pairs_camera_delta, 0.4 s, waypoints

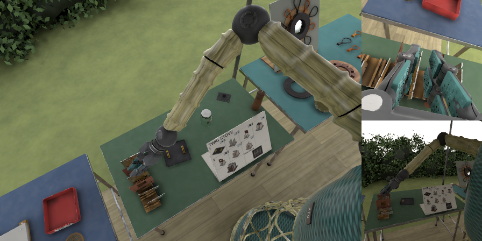R -197 214 936, -62 67 41, -47 -73 49, 18. Base. Camera 1042, -7 -53 -85

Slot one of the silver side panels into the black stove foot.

position x=-9 y=+26 z=+34 rotation rx=+0.0 ry=+0.3 rz=+0.4 grip=-1 | base forward=+0 left=+0 turn_left=+0.0
